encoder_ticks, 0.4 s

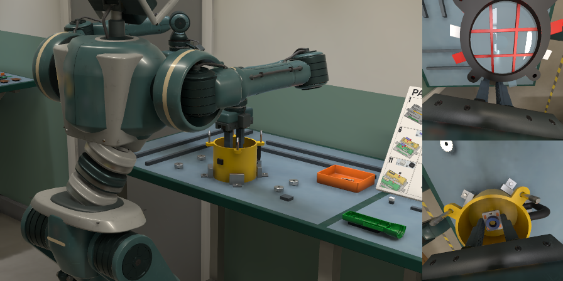R joints 95 22 -105 101 -88 77 -9, 422 -46 74, 0 0 -100, 100 -4 0, 35. L joints 99 45 -90 88 96 -97 117, 511 241 199, 0 1 -100, -96 29 0, 15. Torso joints 357. Base. Camera -1088 -1207 659, 74 61 -28, 64 -77 1
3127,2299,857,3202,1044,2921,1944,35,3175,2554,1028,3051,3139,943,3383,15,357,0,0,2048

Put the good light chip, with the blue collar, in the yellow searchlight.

3124,2295,858,3191,1046,2920,1935,32,3175,2555,1030,3049,3141,943,3381,0,357,0,0,2048
